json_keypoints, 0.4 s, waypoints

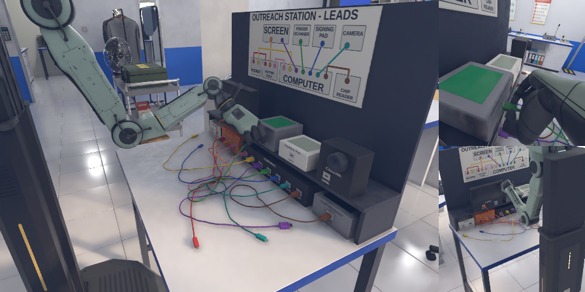R 675 -122 150, 47 0 -88, 7 -100 4, 4, tips 23 39 128, 24 71 131, 8 55 75, -14 52 67. Camera 172 -937 566, 35 84 -42, 92 -39 -1
{"arm": {"points": [618.3, -121.9, 255.8, 673.8, -109.6, 149.4, 675.5, -133.9, 150.3], "thumb": [22.5, 39.3, 128.4], "index": [24.1, 70.9, 130.7], "middle": [8.1, 54.7, 75.0], "ring": [-13.6, 52.3, 66.9]}}

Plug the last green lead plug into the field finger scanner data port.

{"arm": {"points": [626.8, -119.3, 255.7, 682.5, -108.9, 149.4, 684.0, -128.9, 150.2], "thumb": [26.3, 61.4, 116.9], "index": [29.1, 49.1, 116.9], "middle": [8.0, 54.7, 74.2], "ring": [-13.6, 52.3, 67.0]}}
